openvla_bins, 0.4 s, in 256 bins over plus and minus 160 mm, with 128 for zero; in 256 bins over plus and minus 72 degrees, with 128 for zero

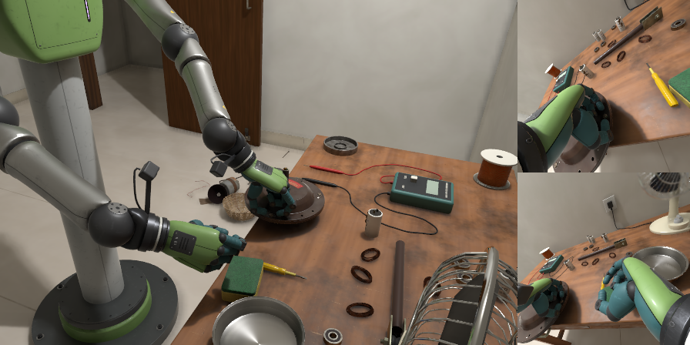R -49 122 784, 52 11 84, 80 29 -53, 5, tips 18 33 107, 18 61 108, 6 44 74, -10 40 66, -22 39 59. L 31 100 942, 7 87 49, -99 -2 17, 10, tips 17 -28 106, 18 -64 108, 7 -43 71, -10 -40 63, -22 -40 56. Camera 1318, 1 -87 -50

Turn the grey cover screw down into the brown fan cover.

128 128 128 128 128 128 13 128 128 128 128 128 128 128 128 128 128 128 128 128 128 128 128 127 129 128 122 124 33 128 129 128 128 129 128 128 128 129 128 128 130 128 128 130
